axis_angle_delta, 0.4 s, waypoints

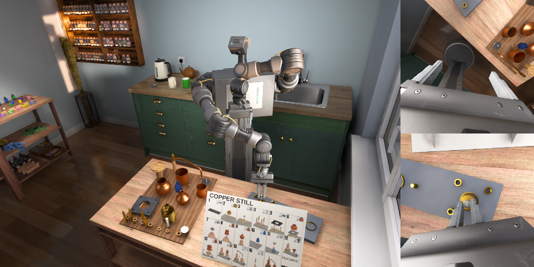R 577 9 94, 37 -6 -93, -17 -99 0, 16. L 310 -62 386, 0 0 -100, 0 -100 0, 110. Base. Camera 1572 -279 1079, -86 0 -51, 4 100 -7

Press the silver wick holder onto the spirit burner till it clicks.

right position: 0.1 0.0 -0.6; gripper: 0.0
left position: 0.0 0.0 0.0
base: 0.0 0.0 0.0
